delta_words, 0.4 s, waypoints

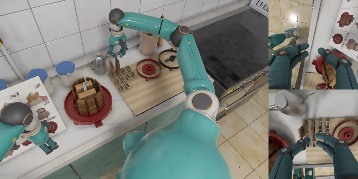R -45 750 769, 1 100 1, 85 -1 52, 13, tips 0 -15 146, 12 15 147, -12 14 146. L -269 702 259, 4 100 8, -64 -4 77, 22, tips 0 20 145, 12 -19 147, -12 -19 146. Base. Camera 924, 5 81 58, 100 -6 0

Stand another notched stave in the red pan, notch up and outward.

R left 2 down 35 away 1 tipaway 0 open 4t500498500i500502500m500502501 L right 0 open 1t500500500i500500500m500500500 B500500500
